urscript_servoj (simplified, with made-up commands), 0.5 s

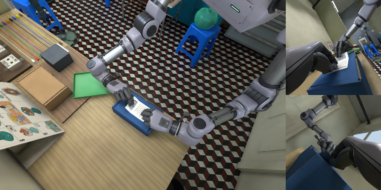R joints 35 -7 39 87 -101 -118, 463 58 890, -10 86 -50, -31 45 83, 0, tips 15 40 123, 21 52 125, 5 50 124, -12 42 56, -28 39 51. L joints -12 17 107 93 -50 -70, 426 135 888, 36 -63 -69, -51 49 -71, 0, tips 15 -41 124, 21 -51 125, 5 -49 124, -12 -41 60, -27 -39 55. Torso joints 520. Base. Camera 568 300 1506, -26 -37 -89, -88 48 6
right: servoj([0.6104, -0.1143, 0.6726, 1.5209, -1.7709, -2.0675])
right: rq_move(255)
right: set_thumb([0.015, 0.040, 0.123])
right: set_index([0.021, 0.052, 0.125])
right: set_middle([0.005, 0.050, 0.124])
right: set_ring([-0.012, 0.042, 0.056])
right: set_little([-0.028, 0.039, 0.051])
left: servoj([-0.2145, 0.2907, 1.8706, 1.6229, -0.8687, -1.2159])
left: rq_move(255)
left: set_thumb([0.015, -0.041, 0.124])
left: set_index([0.021, -0.051, 0.125])
left: set_middle([0.005, -0.049, 0.124])
left: set_ring([-0.012, -0.041, 0.060])
left: set_little([-0.027, -0.039, 0.055])
set_torso([0.520])
set_base([0.000, 0.000, 0.0000])

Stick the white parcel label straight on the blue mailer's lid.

right: servoj([0.6103, -0.1136, 0.6757, 1.5220, -1.7716, -2.0645])
right: set_thumb([0.016, 0.050, 0.120])
right: set_index([0.020, 0.047, 0.122])
right: set_middle([0.005, 0.046, 0.121])
right: set_little([-0.027, 0.039, 0.051])
left: servoj([-0.1757, 0.1856, 1.8586, 1.5044, -0.9083, -1.1829])
left: set_thumb([0.019, -0.069, 0.110])
left: set_index([0.020, -0.035, 0.118])
left: set_middle([0.005, -0.036, 0.117])
left: set_ring([-0.012, -0.042, 0.057])
left: set_little([-0.027, -0.040, 0.053])
